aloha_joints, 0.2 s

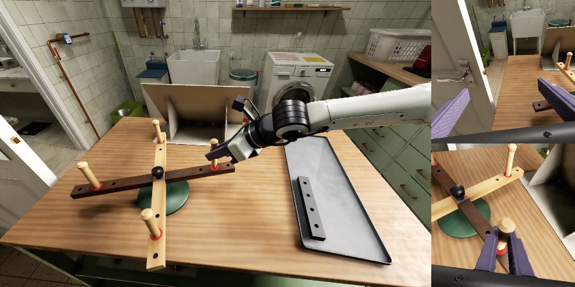R joints 112 57 -119 122 -113 35 39, 523 -131 148, 55 44 -71, 63 -78 1, 16. L joints -6 61 51 134 -103 78 14, 450 397 331, 89 -16 -42, -18 -98 0, 128. Torso joints 342. Base. Camera 152 -26 502, 74 -23 -63, -30 -95 0
[-0.112, 1.060, 0.889, 2.334, -1.806, 1.355, 0.238, 1.00, 1.955, 0.992, -2.078, 2.129, -1.977, 0.620, 0.687, 0.13, 0.342, 0.000, 0.000, 0.000]

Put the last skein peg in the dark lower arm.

[-0.112, 1.060, 0.889, 2.335, -1.806, 1.356, 0.239, 1.00, 1.927, 0.993, -2.080, 2.127, -2.014, 0.611, 0.704, 0.00, 0.342, 0.000, 0.000, 0.000]
